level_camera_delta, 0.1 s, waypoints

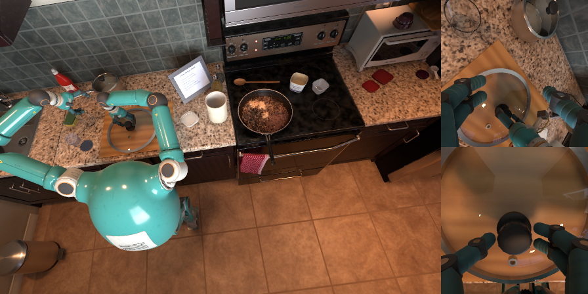R -644 1047 682, 2 100 0, 98 -2 18, 49, tips 0 -34 145, 12 33 147, -12 33 146. L -806 868 708, 11 85 51, 54 -49 69, 74, tips 0 46 146, 12 -45 147, -12 -45 147. Base. Camera 1124, -7 90 43, 100 8 0

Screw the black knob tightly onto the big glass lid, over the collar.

R500501499499440501501t500500500i500500500m500501500 L500500501499500499499t500499500i500500500m500500500 B500499500
